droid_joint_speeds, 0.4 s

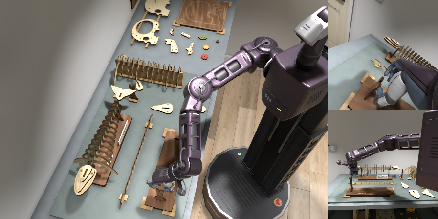R joints 89 1 -114 62 62 -74 121, 624 14 144, 10 12 -99, 70 -72 -2, 20, tips 14 16 91, 14 62 91, 5 36 62, -9 34 55, -18 33 49. Torso joints 741. Base. Camera 840 412 1289, -29 -50 -81, -87 50 0

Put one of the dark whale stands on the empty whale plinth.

[0.01, 0.00, 0.01, -0.01, 0.01, -0.01, -0.01, 0.96, 0.001, 0.014, 0.000, 0.003, -0.014, 0.001, 0.000, 0.000, 0.000, 0.000, 0.000, 0.000, 0.000, 0.000, 0.000, 0.000, 0.000, 0.000, 0.000]
